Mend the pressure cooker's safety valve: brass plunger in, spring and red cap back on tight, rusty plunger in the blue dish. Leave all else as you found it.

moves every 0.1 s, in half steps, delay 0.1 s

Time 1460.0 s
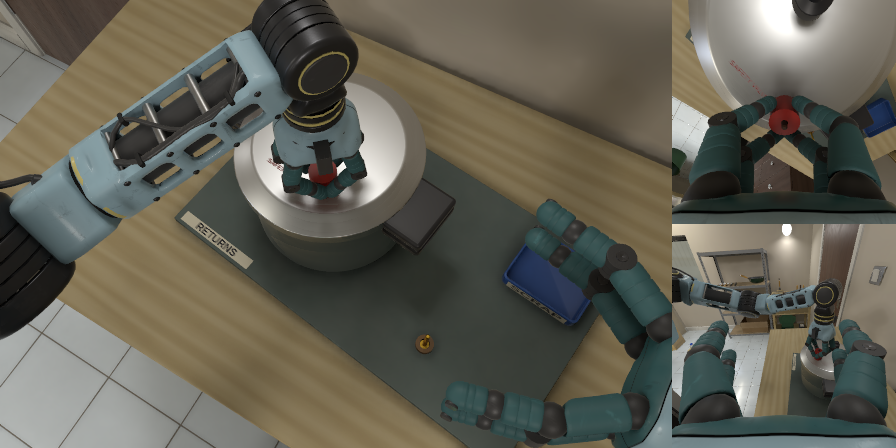C566 R522593277414507551551504586112t519434631i519566631m481566631r481434631e542637195 L488650332500600500598500520017t519517631i519483631m481494629r481507630e425611292

Lt499504500m500486502r500514501
Lt499499500i500500499m500487501r500513501
Li500502500m500495501r500505501
Lt500498500m500500501r500499500
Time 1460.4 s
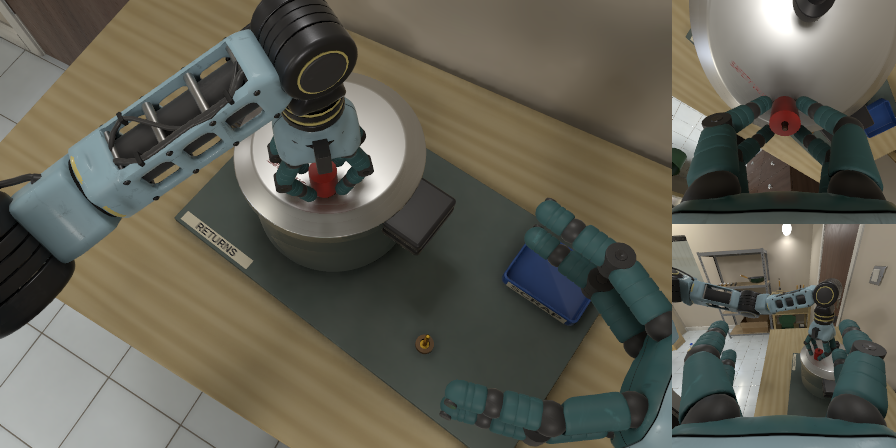C566 R522593277414507551551504586112t519434631i519566631m481566631r481434631e542637195 L488650332500600500598500520021t518518631i519481631m481480631r481520631e425611292

Lm500502500
hold
Lt500495500i500506500m500506500r500495500
Lm500505500r500495500
Lt500495500i500506500m500505500r500495500
Lt500501500i500501500m500505500r500495500
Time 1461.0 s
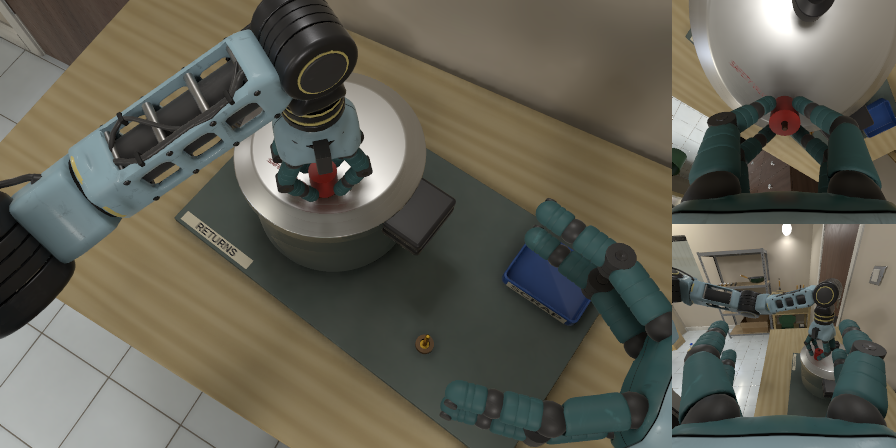C566 R522593277414507551551504586112t519434631i519566631m481566631r481434631e542637195 L488650332500600500598500520014t518515632i519485632m481486631r481515631e425611292

Lm500505500r500495500
Lm500505500r500495500
Lm500506500r500495500
Lm500506500r500494500
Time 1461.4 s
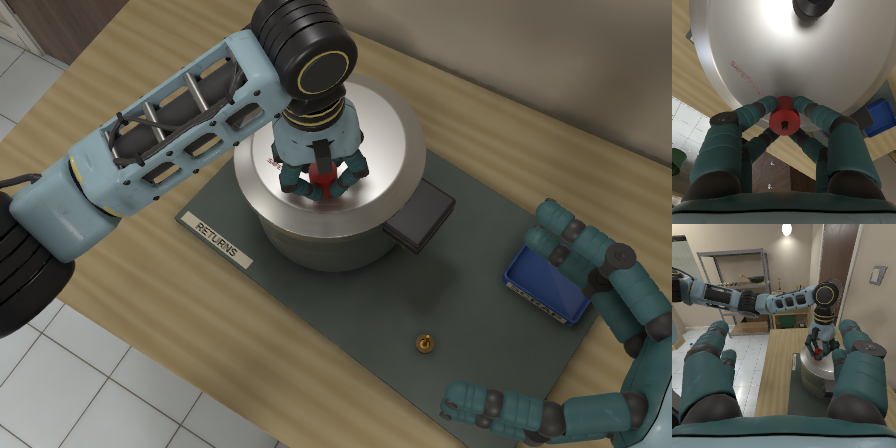C566 R522593277414507551551504586112t519434631i519566631m481566631r481434631e542637195 L488650332500600500598500520015t518517632i519485632m481490632r481510631e425611292

Lt500498499i500503499m500502499r500498499
Lt500493497i500510496m500507496r500493496
Lt500489496i500516493m500513493r500487493
Lt500489496i500517493m500514493r500485493
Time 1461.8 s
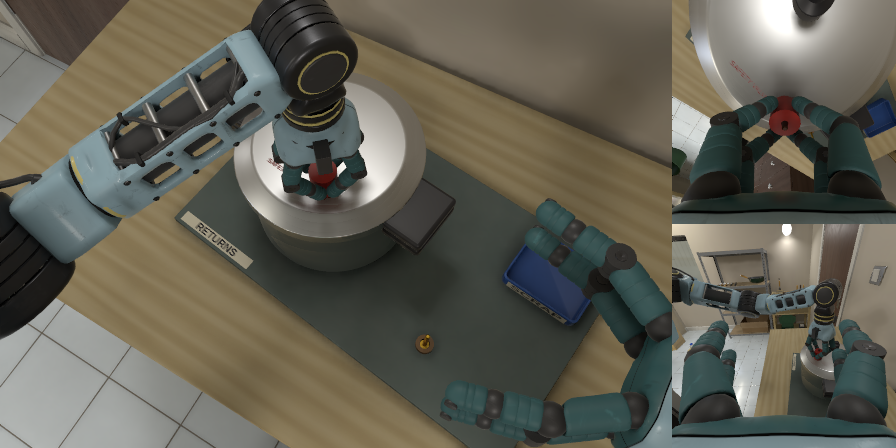C566 R522594277414507551551504586112t519434631i519566631m481566631r481434631e542637195 L488650332500600500598500520011t519514630i519487631m481494631r481507630e425611292

Lt500492497i500514494m500510495r500489495
Lm500508496r500491496
Lm500506497r500493496
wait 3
Lt500494498i500511496m500504498r500495498
Lt500498499i500504498m500501499r500498499
Lt500501500i500499500m500499500r500501500
Lt500503500i500497500m500497500r500503500
Lt500504500i500496500m500496500r500504500
Lr500504500
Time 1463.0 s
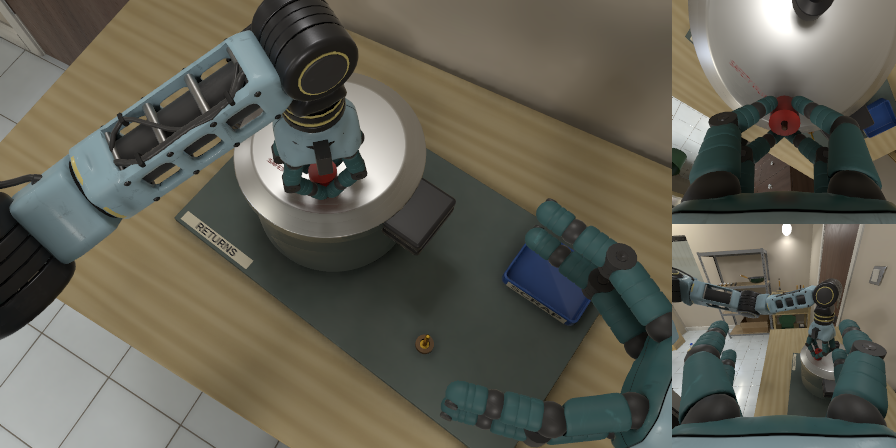C566 R522593277414507551551504586112t519434631i519566631m481566631r481434631e542637195 L488650332500600500598500520015t519516631i519485631m481494630r481507630e425611292

Lm500497500
Lt500498500r500502500
Lm500498500r500502500
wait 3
Lt499496500i500505500m500501501r500498501
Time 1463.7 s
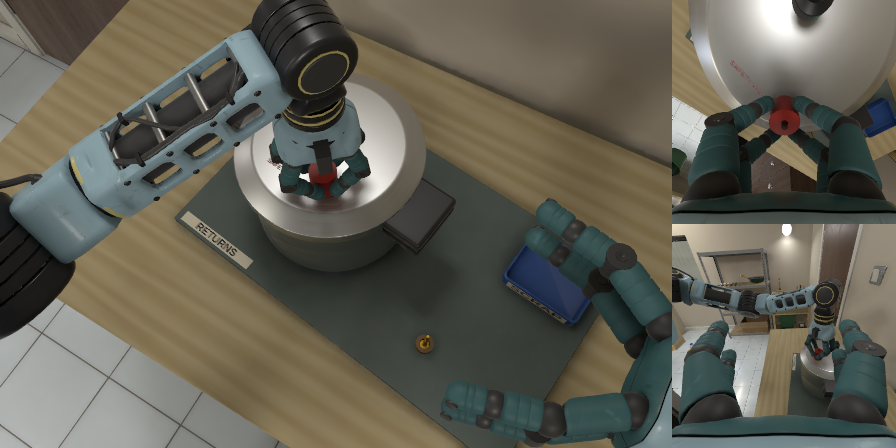C566 R522593277414507551551504586112t519434631i519566631m481566631r481434631e542637195 L488650332500600500598500520018t519516631i519482631m481491630r481511630e425611292

hold
Lt500501500i500505500m500502501
Lt500502500i500501500m500503501r500496501
Li500500499m500504500r500496500
Lm500504500r500495500
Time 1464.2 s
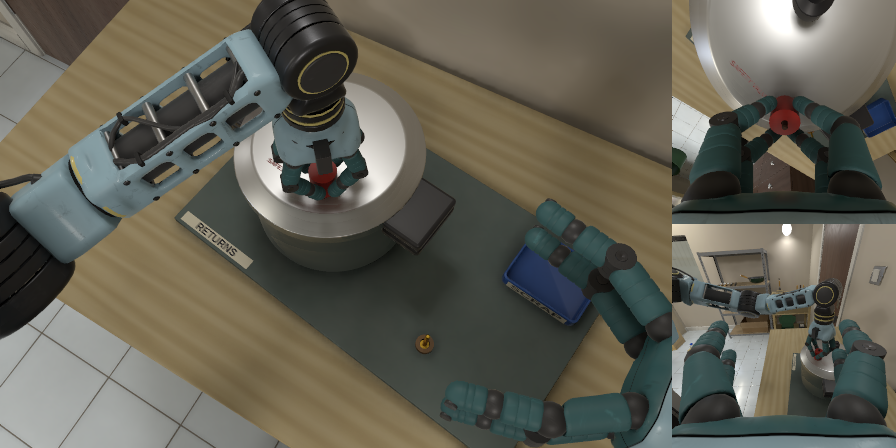C566 R522593277414507551551504586112t519434631i519566631m481566631r481434631e542637195 L488650332500600500598500520016t519517631i519485631m481493631r481508632e425611292

Lt500497499i500507498m500504498r500496498
Lt500492497i500514495m500509495r500490494
Lt500488495i500519492m500516491r500484491
Lt500493497i500513495m500511494r500489494
Lt500494498m500510495r500489495
Lt499493498i500513495m500506497
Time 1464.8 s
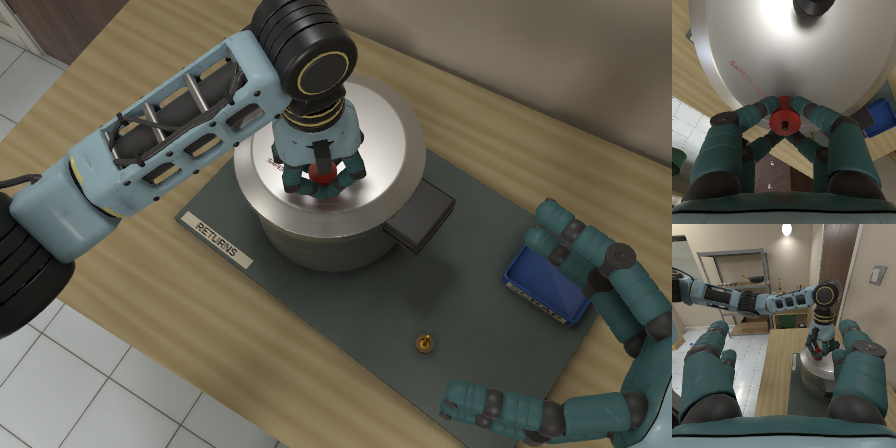C566 R522593277414507551551504586112t519434631i519566631m481566631r481434631e542637195 L488650332500600500598500520011t519514630i519487631m481497629r481505629e425611292

Lt499494498r500493496
Lm500505497
hold
Lt500492497i500514494m500507496r500491495
Lt500494498i500513495m500506497r500493497
hold
Lt500492497i500514494m500507496r500491496
Lt500496499i500507497m500504498r500495498
Lt499500500i500499500m500499500r500500499
Lt500502500i500498500m500498500r500502500
Lt500504500i500497500m500496500r500504500
hold
Li500498500
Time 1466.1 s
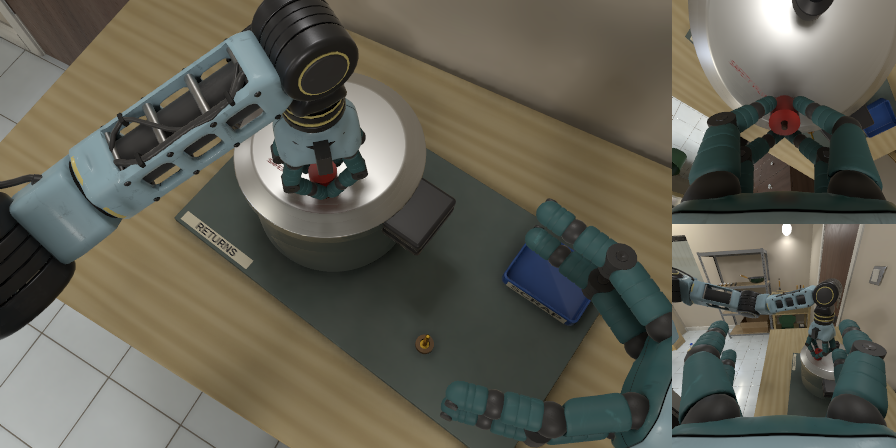C566 R522593277414507551551504586112t519434631i519566631m481566631r481434631e542637195 L488650332500600500598500520019t519518630i519484631m481494629r481508630e425611291

Lt500499500r500502500
Lt500497500
Lm500499500
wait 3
Lt499502500i500505500m500500502r500499501
Lt499502501
Li500505500m500501502r500498502
Li500499500m500503501r500497501
Lr500496501
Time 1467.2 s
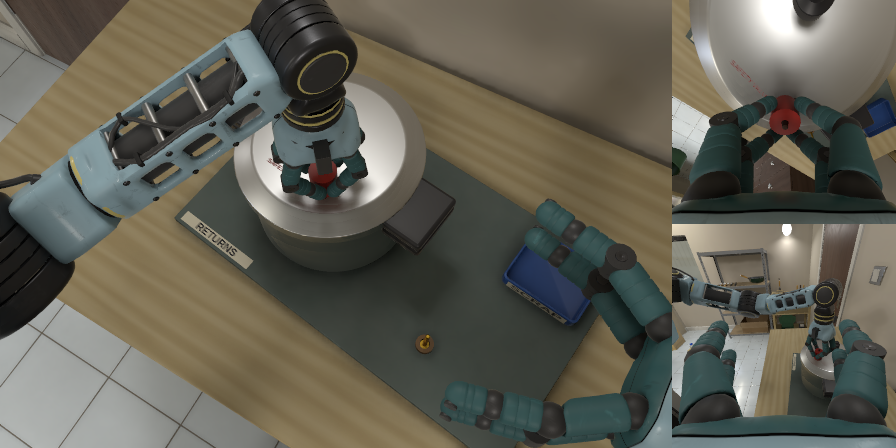C566 R522593277414507551551504586112t519434631i519566631m481566631r481434631e542637195 L488649332500600500598500520017t518518631i519485632m481494631r481508632e425611292

Lt500497499i500506498m500503499r500496498
Lt500492497i500513495m500509495r500490494
Lt500491496i500515494m500512493r500488493
Lt500493497m500511494
Lt500493498i500513495
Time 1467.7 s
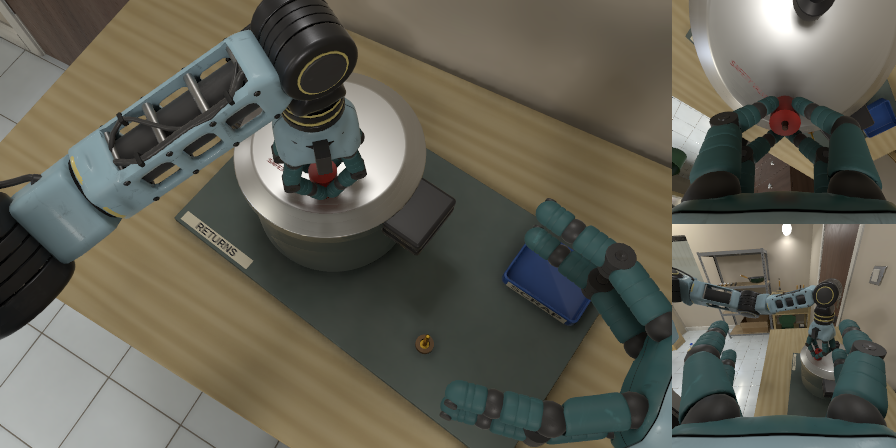C566 R522593277414507551551504586112t519434631i519566631m481566631r481434631e542637196 L488650332500600500598500520012t518515630i519487631m481497629r481505630e425611291

Lt500492498i500516494
Lt500491497i500517493m500510495r500489495
Lt500490496i500519491m500511494r500488493
Li500518492m500512493r500486493
Lt500492497i500517493m500511494r500488494
Lt500491497i500518492m500513493r500486493
Lt500493497i500514494m500510495r500489494
Lt500498499i500505498m500503498r500496498
Lt500501500i500499500m500499500r500501500
Lt500503500i500497500m500496500r500503500
Lt500504500i500497500m500496500r500504500
hold
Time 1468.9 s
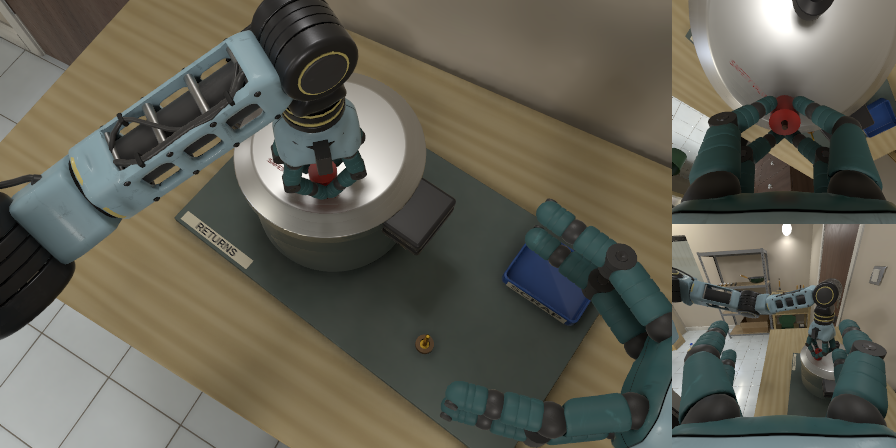C566 R522593277414507551551504586112t519434631i519566631m481566631r481434631e542637195 L488650332500600500598500520017t519518630i519484631m481495629r481506630e425611291

Lt500501500r500503500
Lt500497500i500499500m500498500
Lt500496500
Lr500501500
hold
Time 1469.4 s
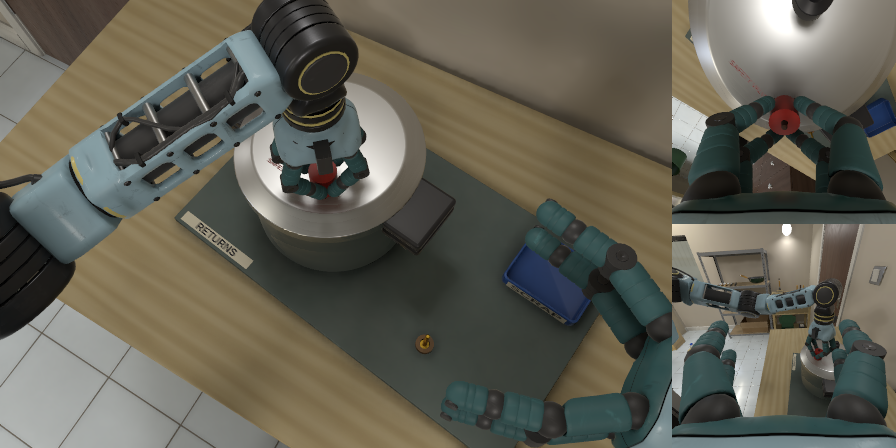C566 R522593277414507551551504586112t519434631i519566631m481566631r481434631e542637195 L488650332500600500598500520017t519516630i519483631m481493629r481509630e425611292

hold
Lt499502501i500505500m500500502r500499502
hold
Li500505500m500501502r500498501
Lt500501500i500500499m500503501r500495500
Lt500496499i500507497m500504498r500494497
Lt500491497i500514494m500510494r500488494
Lm500510494r500488494
hold
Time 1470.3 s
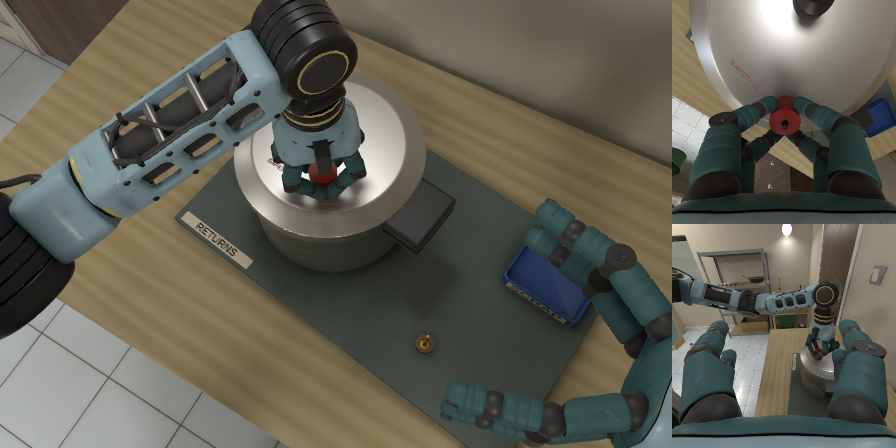C566 R522593277414507551551504586112t519434631i519566631m481566631r481434631e542637196 L488650332500600500598500520011t518515630i519487631m481495630r481507631e425611292

Li500513495m500510495
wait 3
Lt500495499i500510497m500507497r500491496
Lt500498500i500503499m500503499r500497499
Lt500501500i500499500m500499500r500501500
Lt500503500i500497500m500497500r500503500
Lt500504500i500497500m500496500r500504500
Lm500497500r500503500
Lt500501500
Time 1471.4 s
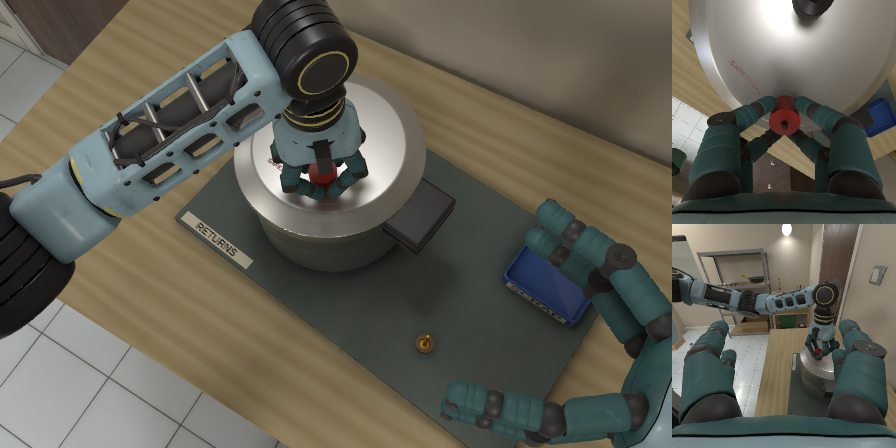C566 R522593277414507551551504586112t519434631i519566631m481566631r481434631e542637195 L488650332500600500598500520020t519519631i519483631m481491630r481511631e425611292

Lt500497500r500502500
Lm500499500
Lr500501500
hold
Lr500499500
Lt500495500i500505500m500502501r500495500
Lm500503501
Lt500501500i500506500r500495500
Li500500499m500505500r500495500
Lt500495498i500506497m500504498r500496498
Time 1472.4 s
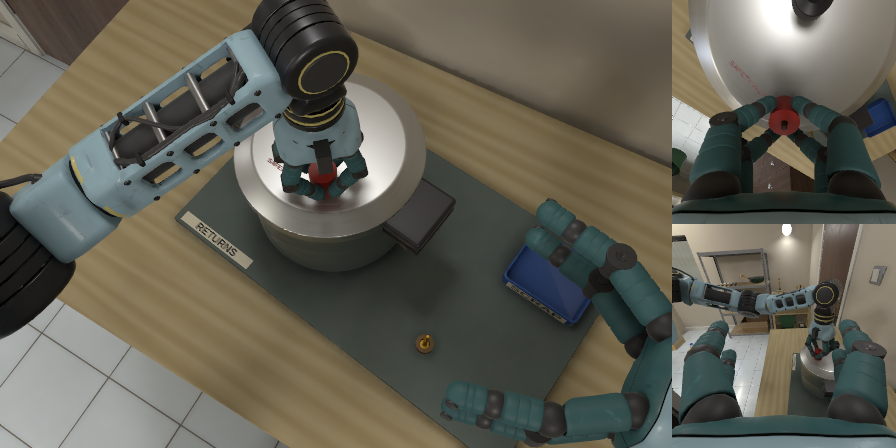C566 R522593277414507551551504586112t519434631i519566631m481566631r481434631e542637195 L488650332500600500598500520015t519517631i519485632m481493632r481508632e425611292

Lt500489497i500512495m500509495r500490495
Lt500488497i500514495m500510495r500489494
Lt500491497m500510495
Lm500510495r500489495
Li500514494r500492496
Lt499491496
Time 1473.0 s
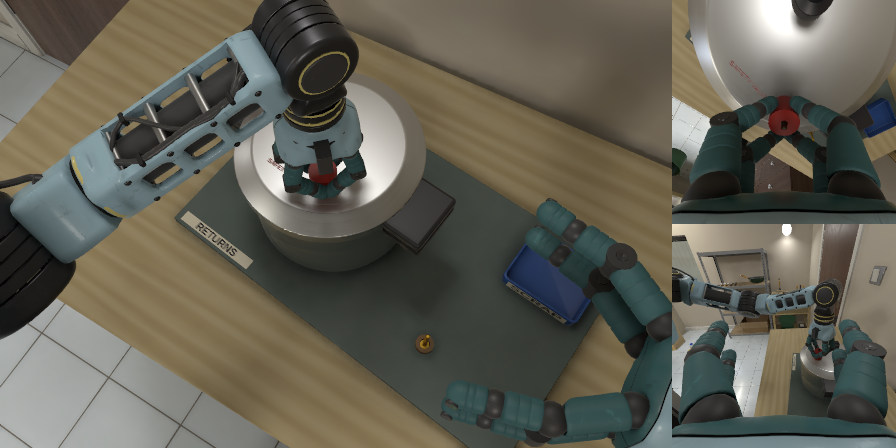C566 R522593277414507551551504586112t519434631i519566631m481566631r481434631e542637195 L488650332500600500598500520013t519515631i519485631m481495629r481505630e425611292

hold
Li500515494r500492496
Lt500490496m500508496
Li500516493
Lt500495498i500508497m500504498r500496498
Lt499500500i500499500m500499500r500501500
Lt500502500i500498500m500498500r500502500
Lt500504500i500496500m500496500r500504500
Lt500504500i500496500m500495500r500504500
Lm500496500r500504500
Li500499500m500497500r500503500
Lt500498500m500498500
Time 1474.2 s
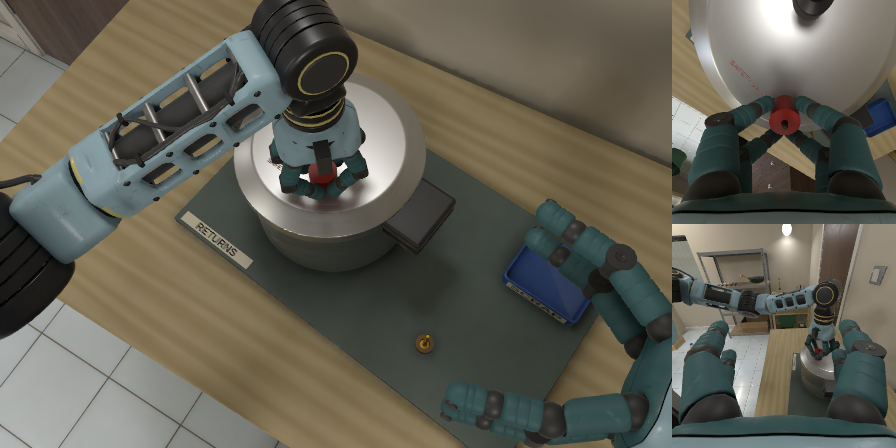C566 R522593277414507551551504586112t519434631i519566631m481566631r481434631e542637195 L488650332500600500598500520021t519519631i519482631m481491629r481509630e425611292

Li500501500r500502500
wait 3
Lt500495500i500505500m500501502r500499502
hold
Lt499500500i500505500m500502501r500498501
Li500500499m500504500r500496500
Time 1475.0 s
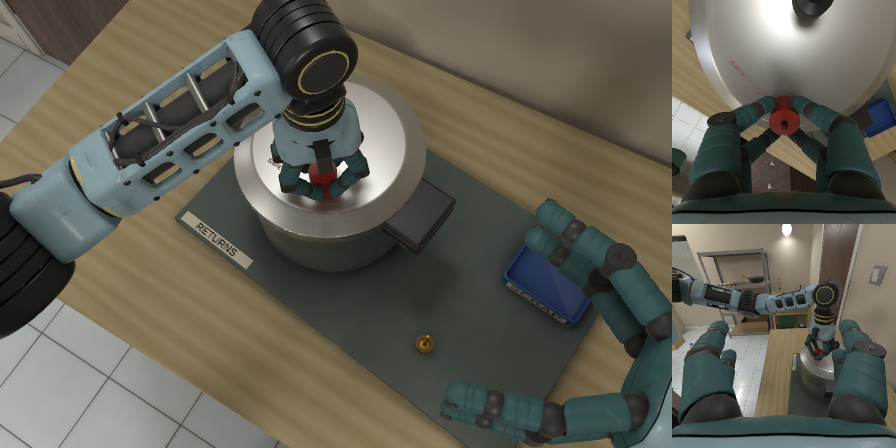C566 R522593277414507551551504586112t519434631i519566631m481566631r481434631e542637195 L488649332500600500598500520014t519516631i519485632m481491631r481510631e425611292

Li500500499m500505500r500495500
Lm500505500r500495500
Lt500495498i500509497m500505497r500494497
Lt500491497i500514495m500510494r500489494
Lt500491497i500514495m500511494r500489493
Lr500489494
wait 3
Lt500494498i500509496m500507496r500492496
Lt500498499i500503499m500503499r500497499
Lt500501500i500499500m500499500r500501500
Lt500503500i500497500m500497500r500503500
